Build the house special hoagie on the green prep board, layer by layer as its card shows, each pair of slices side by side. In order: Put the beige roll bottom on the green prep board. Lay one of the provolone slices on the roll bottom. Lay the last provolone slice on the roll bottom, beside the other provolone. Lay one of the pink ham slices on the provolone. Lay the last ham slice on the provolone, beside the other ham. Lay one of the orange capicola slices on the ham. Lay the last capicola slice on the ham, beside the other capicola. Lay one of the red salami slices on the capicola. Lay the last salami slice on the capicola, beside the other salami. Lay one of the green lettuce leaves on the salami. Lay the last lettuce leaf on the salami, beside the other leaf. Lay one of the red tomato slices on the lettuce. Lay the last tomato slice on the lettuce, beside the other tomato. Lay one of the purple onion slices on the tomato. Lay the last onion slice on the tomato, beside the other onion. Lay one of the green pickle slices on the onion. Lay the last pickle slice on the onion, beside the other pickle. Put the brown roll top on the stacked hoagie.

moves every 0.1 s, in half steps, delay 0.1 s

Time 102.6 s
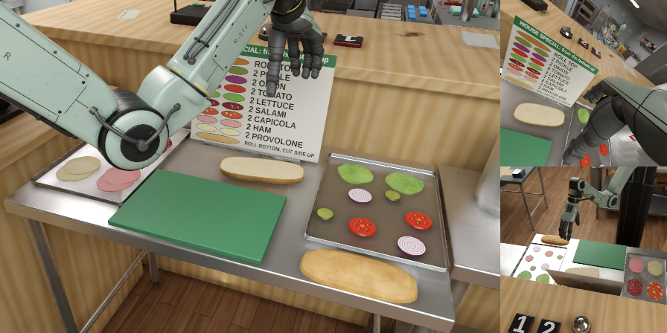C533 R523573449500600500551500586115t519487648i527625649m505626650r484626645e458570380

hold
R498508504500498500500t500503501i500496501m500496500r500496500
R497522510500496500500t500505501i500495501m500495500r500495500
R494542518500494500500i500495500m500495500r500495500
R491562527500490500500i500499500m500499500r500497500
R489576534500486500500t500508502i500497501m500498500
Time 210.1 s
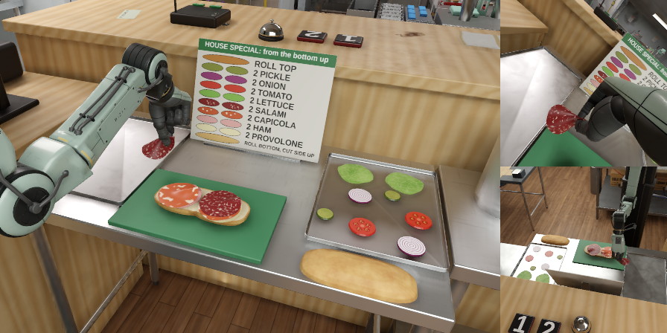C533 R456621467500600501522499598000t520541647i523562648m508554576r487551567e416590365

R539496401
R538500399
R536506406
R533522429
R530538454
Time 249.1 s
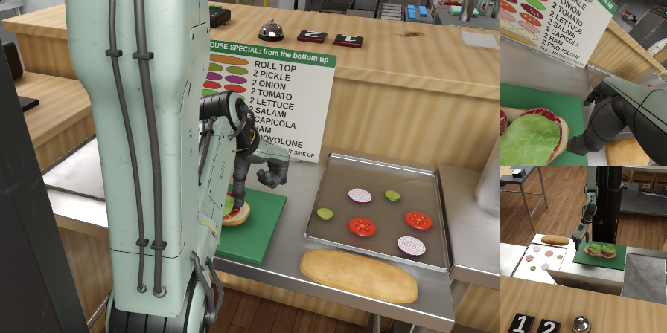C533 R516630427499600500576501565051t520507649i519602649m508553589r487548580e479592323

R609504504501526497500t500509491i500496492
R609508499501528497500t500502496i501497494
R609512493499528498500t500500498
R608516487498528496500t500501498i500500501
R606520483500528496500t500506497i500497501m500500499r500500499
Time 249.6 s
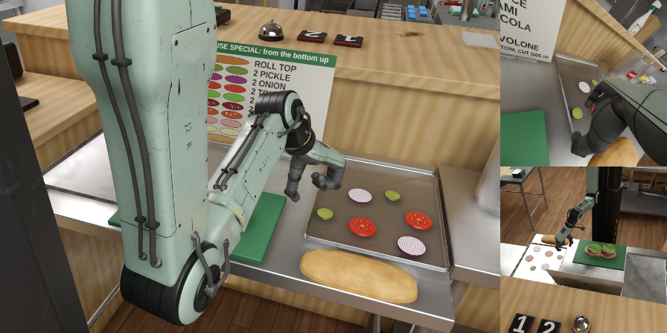C533 R546632427498600500590501544039t520515642i520594639m508553589r487548580e482593337

R600524479501528497500t500501497i500500499m499500500r499500500
R590526477499526498500t500501500i500499499r500500499
R570522480498520496500t500503500i500497499m500500498r500500498
R548516485498514496500t500500498i500501499m500500501r501500500
R523508492r500500501
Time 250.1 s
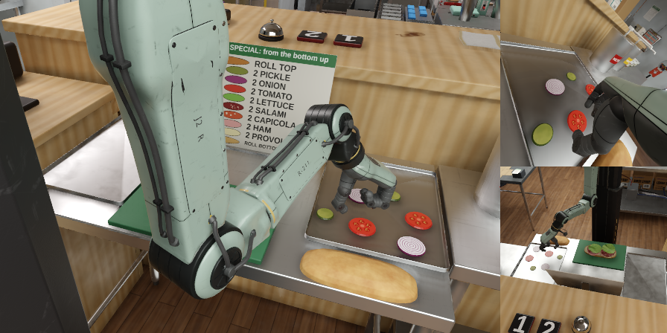C533 R570638421499600500597501523033t520520639i520592639m508553588r487548578e488593344

Ri500503500
hold
hold
R500510500
R500524500
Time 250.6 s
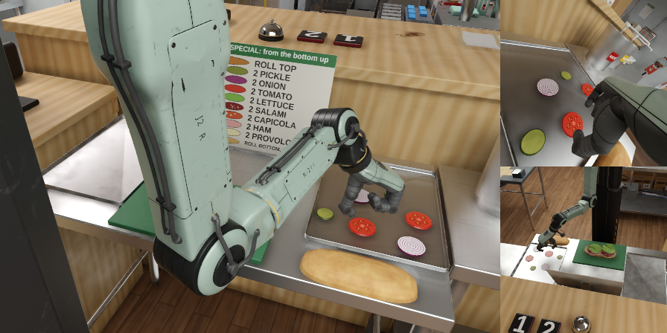C533 R571638420500600500598500522036t520518637i520595638m507553590r487548580e488593344

R498536501501502497500
R498542501
R498538501
R500528500
R500514500
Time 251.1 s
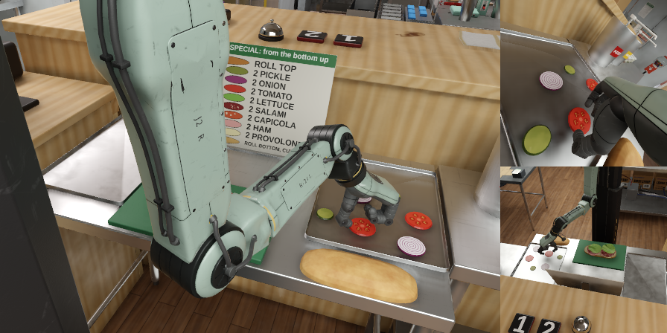C533 R571648421501600500598499521036t520518637i520595638m507553590r487548580e488593343

hold
hold
R502512499t502503494i501496494
R502518499t501503497i500498500m500500499
R500518500t501504499i500496499m501500497r500500498
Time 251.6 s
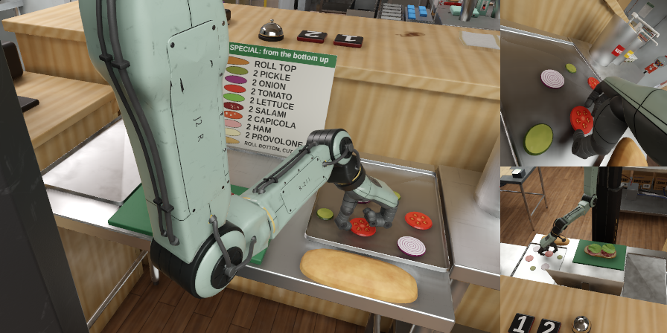C533 R571650421501600500598499521033t520520633i521592635m507553590r487548580e488593343

R499514498t501504500i501496500m501499496r500500496
R497518499m500500496
Rm500500496r500500496
Rt501504500i500497500m500500496r500500497
Ri500498500m500500496r500500497
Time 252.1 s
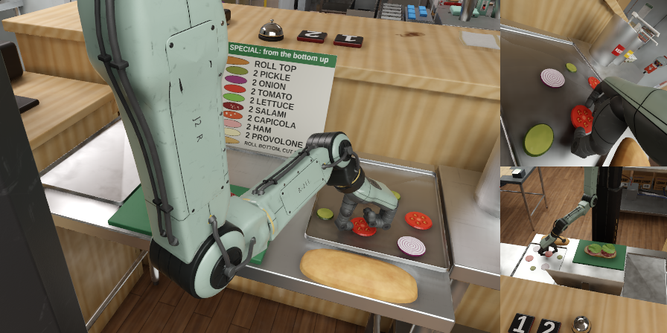C533 R572650421502600501598498521030t520522632i521590634m508553585r487548575e488593343

Rt501503499i500498499m500500496r500501497
hold
R499512498t501503499m500501497r500501498
R498508496498498505500m500501499r500501499
R498504495498498510500i500498500
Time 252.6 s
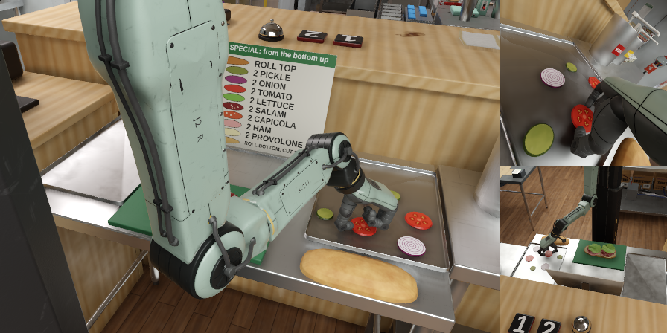C533 R572651421501600501598498521030t521522631i521590632m508553578r487550570e488593343

R500502496496500515500t500502500m500500502r500500501
R501500497495500522500r500500502
R501498497494500525500t500502499m500499502
R502498499493502523500m500499502
R505500506496506515500i500499500r500500501
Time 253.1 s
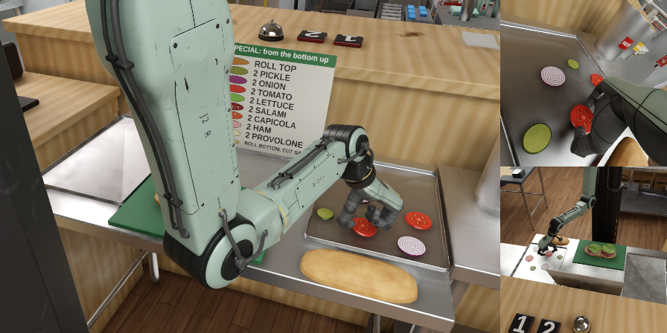C533 R571650420487599498597513521029t521523631i522590632m508553580r487550572e492592347

R510502517499510507500
R515502528499516503500
R515502533498520501500
R503502536498522501500
R491502535498522501500
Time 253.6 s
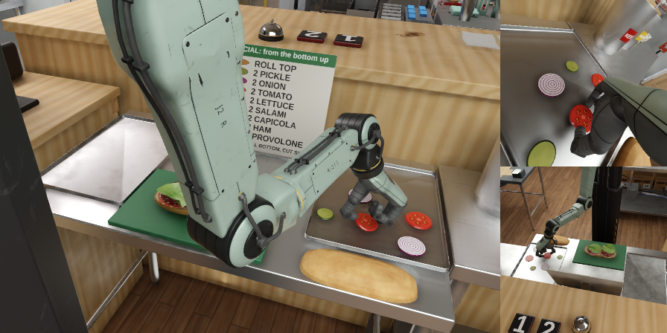C533 R574649425481598498598520509028t521523630i522589632m508552582r486550573e499590355

R481502531499520503500
R474500529502518504500
R475500527501518506500i500499500
R478500525501518508500
R480500524501516508500
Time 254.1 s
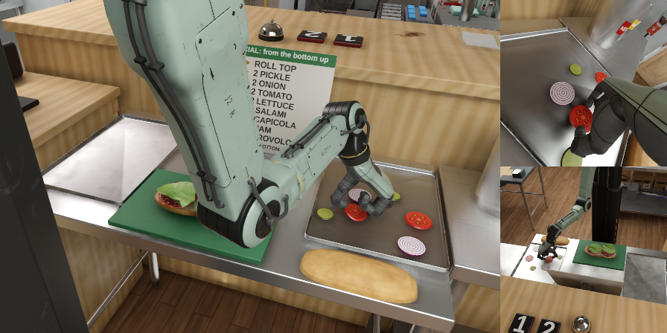C533 R569649434478598502597522490029t521523630i522589632m508552582r486550573e501589362

R479500522502516510500
R478500523502516510500
R478500523502516510500
R475500522501514508500
R470500522501510506500
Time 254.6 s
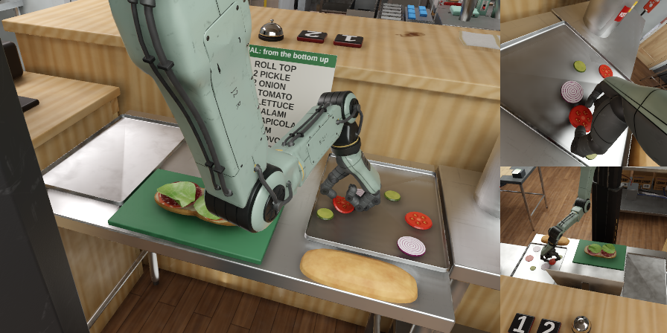C533 R563648441472596508592530475028t521523630i522589632m508552582r486550573e503587368

R464500518
R462500513
R464500512501500502500
R470500511
R483500506
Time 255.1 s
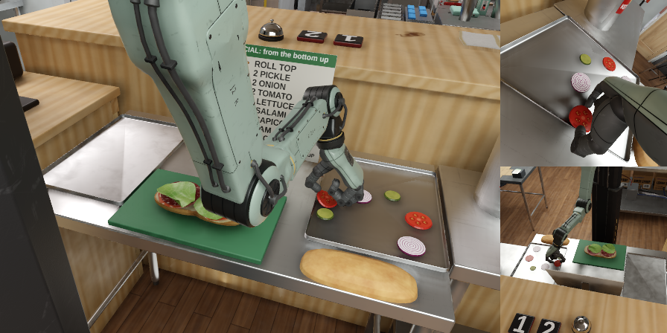C533 R554648445470595510590532471028t521523630i522589632m508552582r486550573e500587369

hold
hold
R499494503
R498488505t500500502i500500502m500500502r500499502
R495490504t499497504i499503504m500500505r500499505
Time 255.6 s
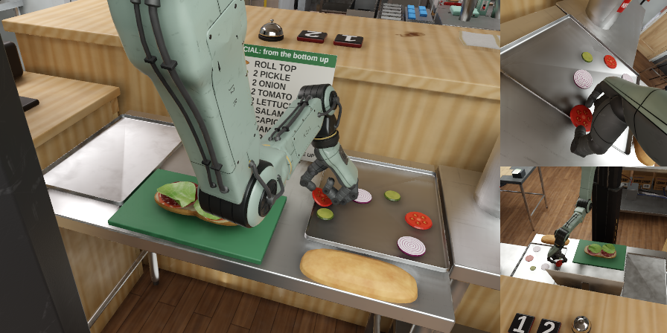C533 R552648446469595510590532471028t521523630i522590632m508552582r486550573e500587369

R495496502t498496505i499505506m500500507r500499506
R488498503t497495505i499504504
R483500506499500498500
R477504508497500493500
R475506509493500485500t501500500
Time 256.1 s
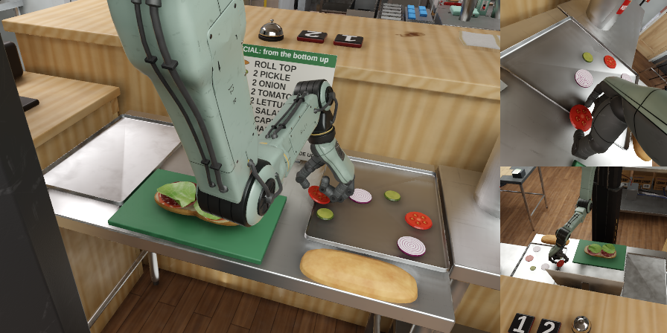C533 R549646447470595510590532471036t518518637i520595638m508552589r487549579e499587370

R475508509491500475500t502500500
R478510505491500469500
R485512505489500466500
R492512501490500467500
R496508502495500478500
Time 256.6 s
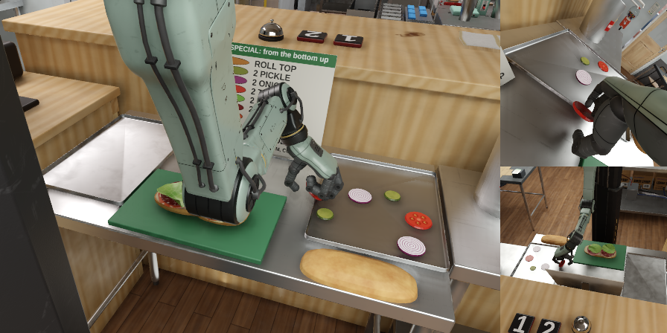C533 R544648449497600501595503469036t520518637i520595638m508552589r487549579e492587371

Ri499500501
hold
hold
R504504498t501502497i501499497
R507508497497500499500t502505492i502496492
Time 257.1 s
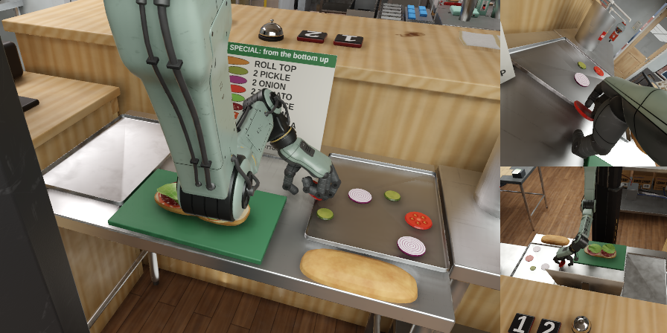C533 R544649449504600499595497469036t520518637i520594639m508552589r487549579e491587371

R508510494i502496492
R508508494t501504495i501495495
R506506495t500503498i500495499
R506504495i500495500
R507502497t500502500i500495500
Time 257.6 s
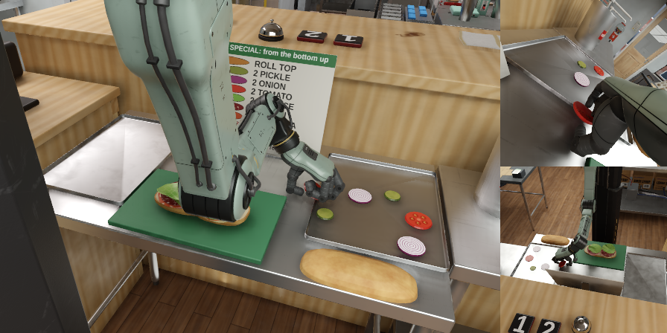C533 R547651448504600498595496469026t522525629i522587630m508552589r487549579e492587371

R507502497i501495500
R507500497t501505500i501495500
R507500497i501495500
R507500497t500504500i500495500
R505500498t500503500i500495500
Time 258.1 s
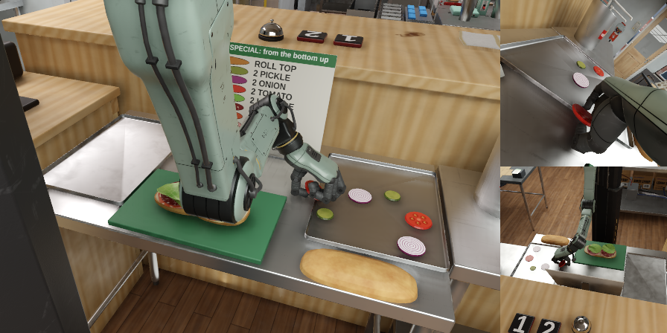C533 R549651447504600498595496469017t522530629i523579630m508552589r487549579e492587371

R505500498t500503500i500495500
R505500498t500503500i501495500
Rt500504500i501495500
Rt500504500i501495500
Rt500504500i500495500
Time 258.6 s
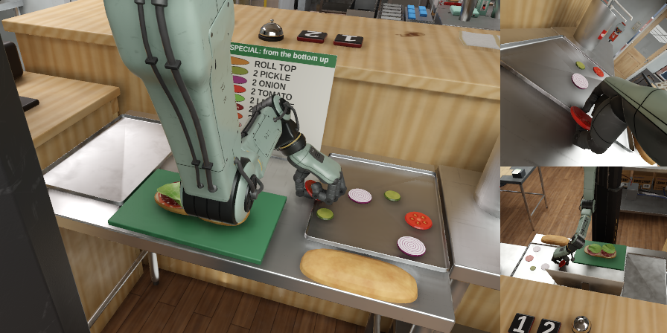C533 R550651446504600498595496469007t522535629i524571630m508552589r487549579e493587370

Rt500504500i500495500
Rt500504500i501495500
R500496500501500502500t500504500i501495500
R502492499502500504500t500499500i501495500
R502490499502500505500t500499499i501495499
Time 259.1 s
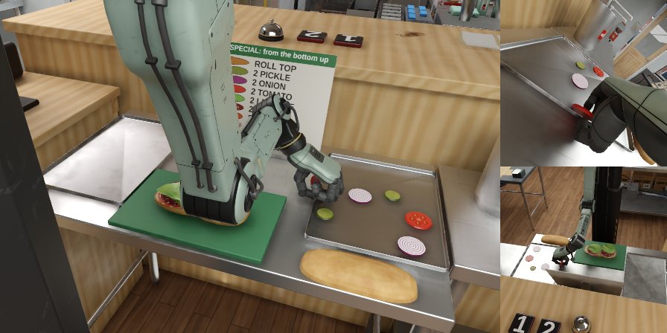C533 R550651446503600499595497469000t523540630i525565631m508552589r487549579e493588370

R502488499502500505500i501494498
R500488500t500504499i500498499
R500490500m500500498r500500498
R500494500t500505499i500499499m500500497r500500497
Rm500500497
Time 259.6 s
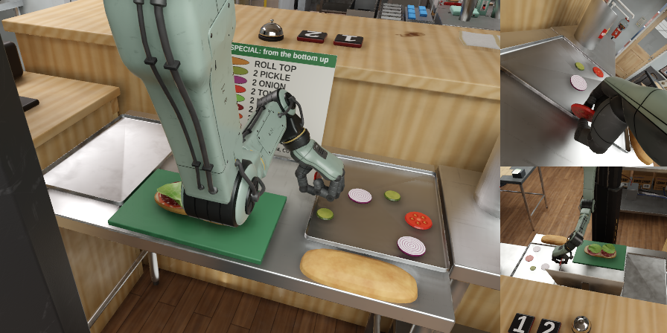C533 R550648446500600500595500469000t522540629i525563631m508552588r487549578e493588369

Rm500500498r500500498
hold
Rm500500499
R500490500
R500476500500498500500
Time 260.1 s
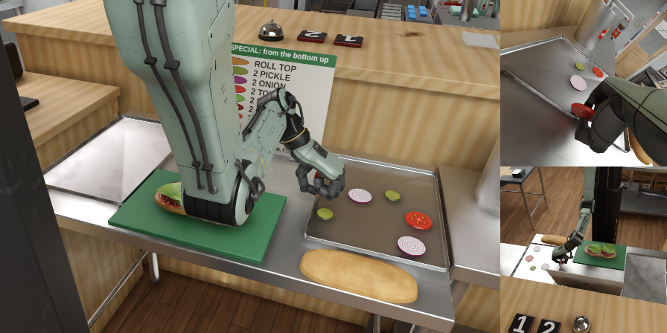C533 R550648446500600500595500469000t522541629i525563631m508553586r487549575e493588369

R497468499500490500500
R495468498500482500500
R493470499500476500500
R493472499500474500500
R493472499500474500500
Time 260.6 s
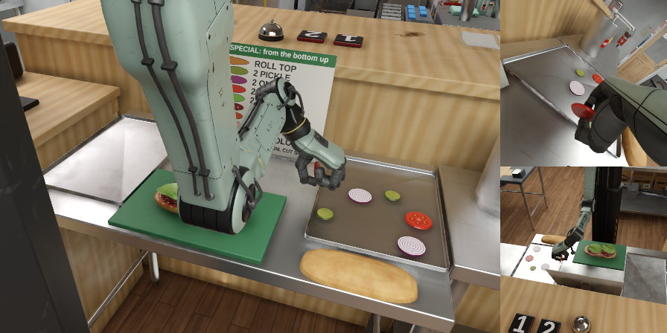C533 R549639446500600500599500484000t522541629i525563631m508553585r487549575e491589364

R493474499500474500500
R493474499500474500500
R493474499500474500500
R495478498500478500500
R496486500500486500500
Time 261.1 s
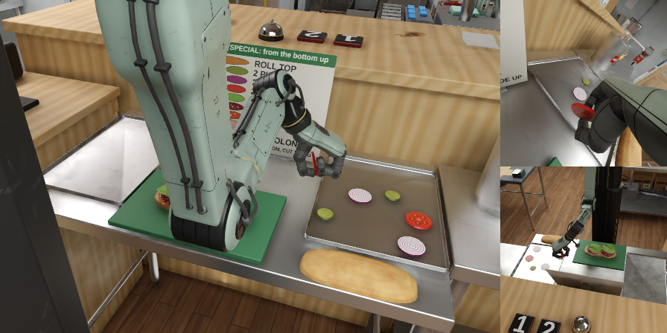C533 R547633446500600500600500507000t522541629i525563631m508553585r487549575e490591359

R498494501500492500500
hold
R500500500
hold
hold
R486498498500496500500
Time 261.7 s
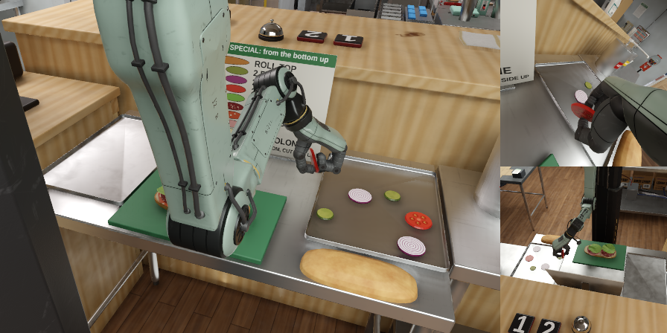C533 R547631446500600500599500514000t522541629i525563631m508553585r487549575e489591357

R468496497500490500500
R443494495500482500500
R420494492500474500500
R404494491500470500500
R398494489500470500500
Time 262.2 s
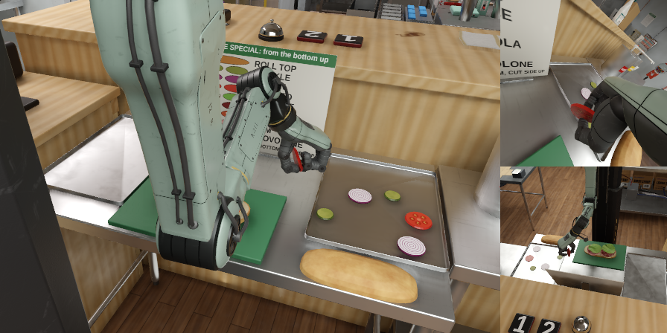C533 R532629444501600500595499530000t522541629i525563631m508553585r487549575e485593348

R397496489498470501500
R397498491499470503500
R397500491501470502500
R395502490501470502500
R394502488502468499500
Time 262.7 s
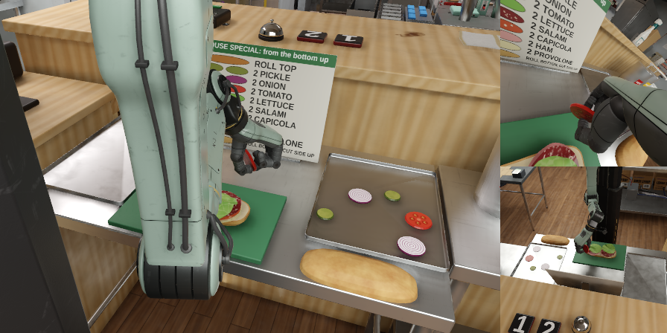C533 R506628442502600500585498553000t522541629i525563631m508553585r487549575e483593339

R396500488504468498500
R397500490506468499500
R402504492506468499500
R429520493504478498500
R463538495503488501500
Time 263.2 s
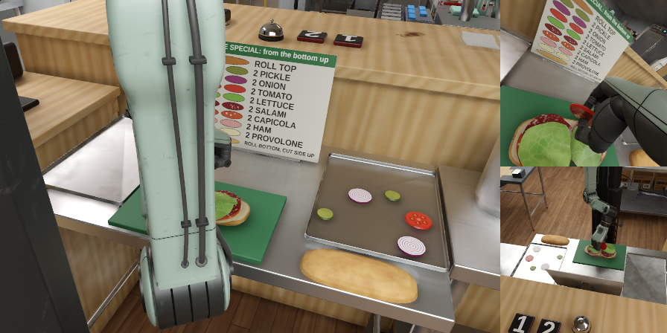C533 R476629439505600506564492577000t522541629i525563631m508553585r487549575e485593330

R482542495
R489532490501498502500
R494518492500500500500
R498506496
hold
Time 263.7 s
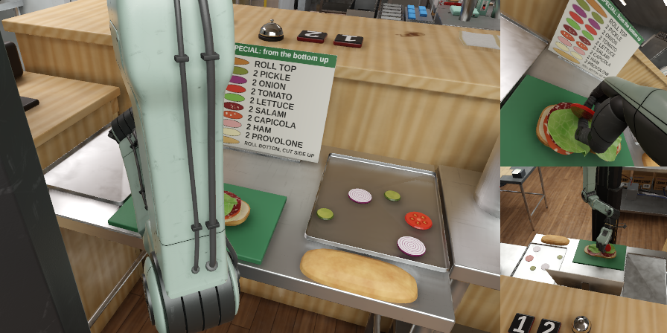C533 R472637437505600506561492579000t522541629i525563631m508553585r487549575e487593328

hold
R497498497491500509500
R495498494481500515500t500499502i499503501r500500501
R493496494477500517500t499488506i497517505m500500502r500500502
R491494495479500516500t496480507i495528506m500500503r500500504
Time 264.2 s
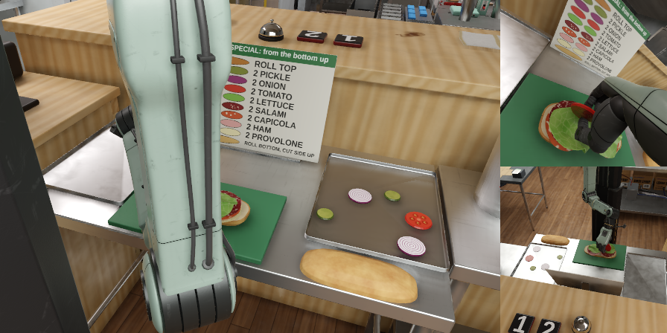C533 R471637436498600497561504579001t522539630i525566632m508553585r487549576e485593331

R493492494481500515500t497484505i496525505
R494492492482500513500t498489503m500500503
R494490492486500508500
R492488493
R490482493504500498500
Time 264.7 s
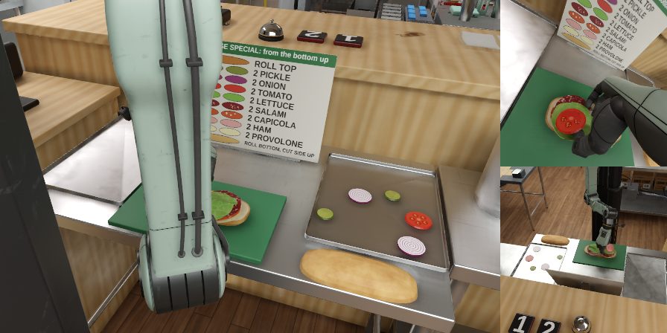C533 R468635433486597482560523577036t519518637i520594639m508552590r487549579e483593337

R490476493513500490500t502499500
R493472494518500486500
R496472495519500485500
R498484496513500490500
hold
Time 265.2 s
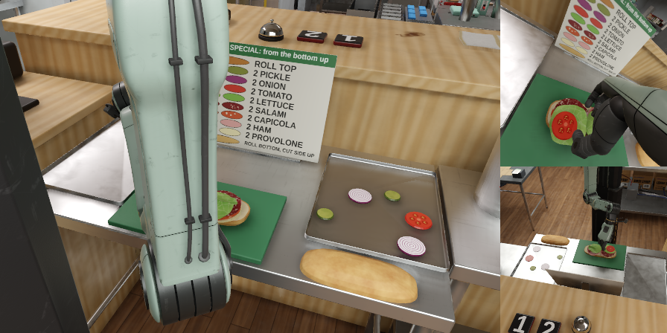C533 R467629432496600494561507579037t520517638i520594639m508552590r487549580e485593332

hold
hold
hold
R490502493495500504500t501504494i501497494
R482506489491500509500t502505491i502496492
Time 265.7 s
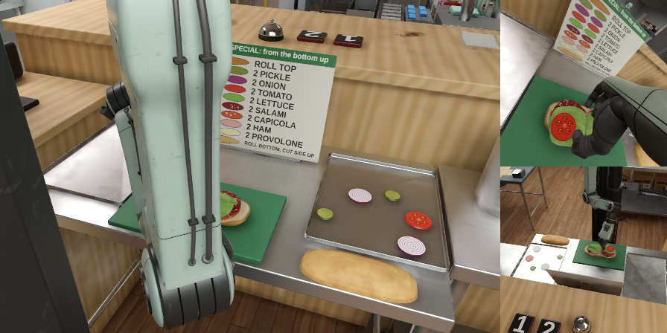C533 R467628432497600495561506579036t520518637i520594638m508552590r487549580e485593332

R476512485487500510500t501505493i501496494
R472514482483500512500t500501500i500499500m500500499
R470512483482500513500t499503501i500497500m500500497r500500497
R472514482482500514500t500501499i500499499m499500500r500499500
R481522487487500510500t500500501i500499499m500500501
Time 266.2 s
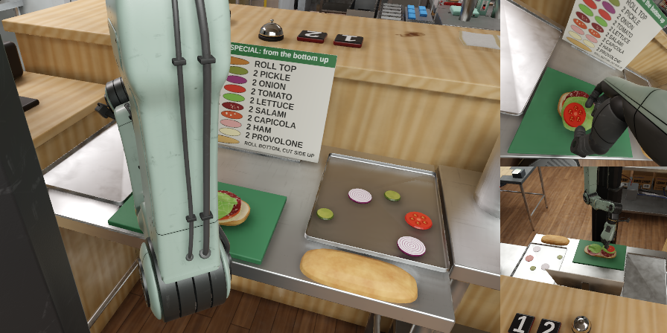C533 R459631427486597482560523577027t521524631i522588632m508553588r487549578e484593335

R488528492492500506500t501504498i501496498m500500498r500500499
R495528498t501500499i500501500m500500501r500500501
R500524500i500502500m500500501
R506514504
R512506508
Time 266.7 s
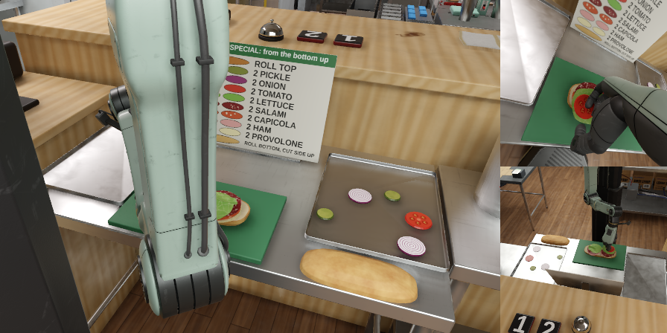C533 R456638425482596477559529575026t522525629i522587630m508552589r487548580e484593335

R516502510
R516502510i499503501
R517502512
R517500512
R514500511i499504501
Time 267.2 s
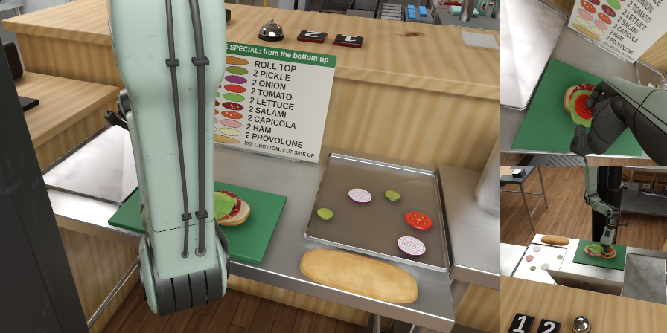C533 R460638428482596477559529575026t522524629i522587630m508552589r487548580e483593336

R514500511
R510496507
R503492503
R502482504502500499500
R502472504505500498500
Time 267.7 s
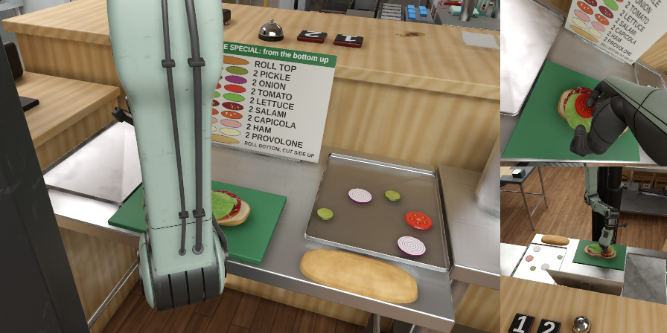C533 R463637430482596477559529575028t522524629i522590630m508552589r487548580e483593337

R505476506508500494500i500499500
R507486510512500488500
R505490511516498486500i500498500
R506490513517498488500
R508490512517500488500
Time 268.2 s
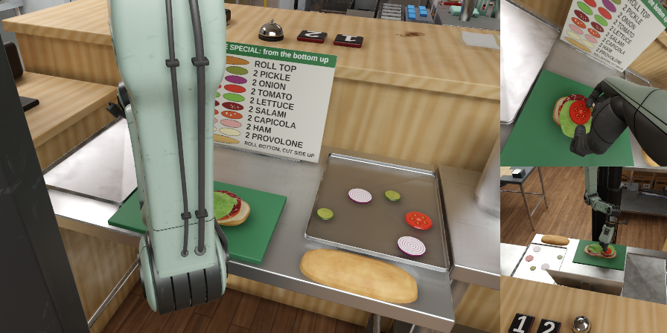C533 R465632433491599488560515578028t522524629i522589631m508552589r487548580e484593335

R508490512517502488500
R504492509513500490500
R503494507509500491500
hold
R501498502502500499500
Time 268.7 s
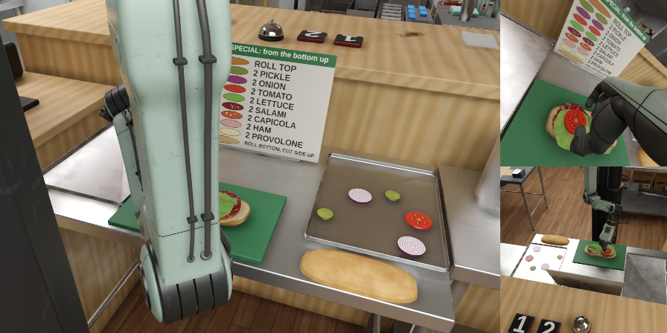C533 R466630436500600500561500579027t522524629i522589631m508552589r487548580e485593333

hold
R500500500
R502500499t499498500i500501500
R517500499500502500500t498495505i499504505
R536498497500504500500t496495507i498505507
R559498495500506500500t497496506i499504506
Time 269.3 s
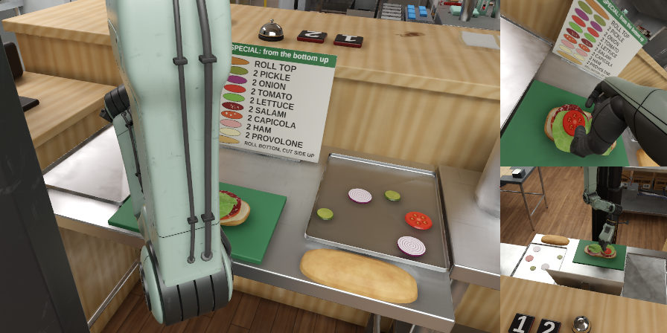C533 R469630436500600500562500578032t521521632i521592634m508552589r487548580e485593332

R581496494500508500500
R595496492500510500500t499499502
R600496494502512499500t500500501
R602498493501512497500t502500500
R602498493499512498500
